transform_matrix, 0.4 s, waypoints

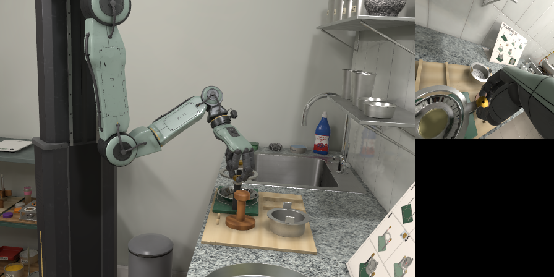R 267 367 1050, -1 2 -100, 100 1 -1, 23, tips 19 34 148, 31 77 149, 8 76 149, -13 52 68. Base. Camera 1224 -584 1466, -74 63 -22, 64 77 5
matrix: -0.006 1.000 -0.013 0.267 1.000 0.007 0.022 0.367 0.023 -0.013 -1.000 1.050; gripper: 0.023; thumb: 0.019 0.034 0.148; index: 0.031 0.077 0.149; middle: 0.008 0.076 0.149; ring: -0.013 0.052 0.068
base: 0.000 0.000 0.000

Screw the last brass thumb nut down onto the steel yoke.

matrix: 0.142 0.990 -0.012 0.267 0.990 -0.141 0.016 0.367 0.014 -0.014 -1.000 1.051; gripper: 0.008; thumb: 0.022 0.052 0.144; index: 0.029 0.068 0.147; middle: 0.008 0.067 0.146
